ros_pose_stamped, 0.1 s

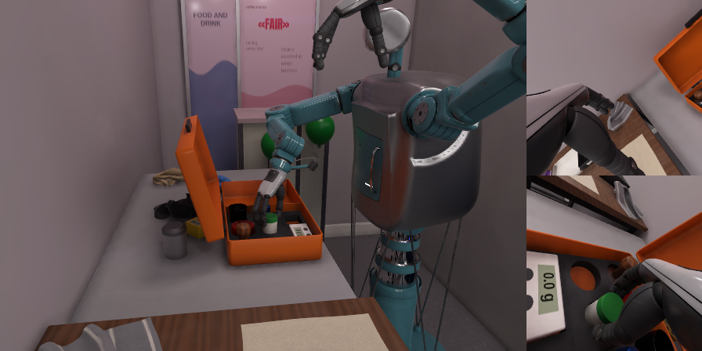R 457 94 876, 0 0 -100, 75 67 0, 54, tips 15 12 124, 21 81 125, 4 81 125. L 372 428 1315, 0 0 -100, -100 0 0, 96, tips 15 12 123, 21 -106 124, 4 -106 125. Base. Camera 626 1099 1340, -14 -94 -31, -99 15 0
right_pose: {position: {x: 0.4570, y: 0.0940, z: 0.8756}, orientation: {x: 0.409, y: 0.913, z: 0.001, w: 0.002}}
right_gripper: {position: 0.0535}
right_thumb: {thumb_x: 0.0152, thumb_y: 0.0124, thumb_z: 0.1242}
right_index: {index_x: 0.0213, index_y: 0.0809, index_z: 0.1253}
right_middle: {middle_x: 0.0044, middle_y: 0.0810, middle_z: 0.1247}
left_pose: {position: {x: 0.3724, y: 0.4282, z: 1.3151}, orientation: {x: 0.707, y: -0.707, z: -0.001, w: 0.001}}
left_gripper: {position: 0.0960}
left_thumb: {thumb_x: 0.0151, thumb_y: 0.0119, thumb_z: 0.1231}
left_index: {index_x: 0.0212, index_y: -0.1056, index_z: 0.1243}
left_middle: {middle_x: 0.0041, middle_y: -0.1062, middle_z: 0.1253}
base: {forward: 0.0000, left: 0.0000, turn_left: 0.000}

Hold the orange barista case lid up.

right_pose: {position: {x: 0.4566, y: 0.0931, z: 0.8886}, orientation: {x: 0.409, y: 0.913, z: 0.001, w: 0.002}}
right_gripper: {position: 0.0538}
right_thumb: {thumb_x: 0.0153, thumb_y: 0.0120, thumb_z: 0.1242}
right_index: {index_x: 0.0213, index_y: 0.0816, index_z: 0.1253}
right_middle: {middle_x: 0.0044, middle_y: 0.0811, middle_z: 0.1247}
base: {forward: 0.0000, left: -0.0001, turn_left: 0.000}
